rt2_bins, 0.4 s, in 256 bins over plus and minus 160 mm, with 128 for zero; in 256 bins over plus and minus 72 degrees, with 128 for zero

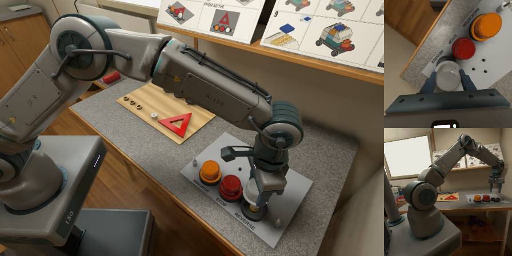R 687 -17 881, -1 -1 -100, -10 99 0, 55. Base. Camera 559 -288 1355, -7 73 -68, 100 5 -5

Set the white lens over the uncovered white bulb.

0 131 124 120 128 128 128 136 128 128 128
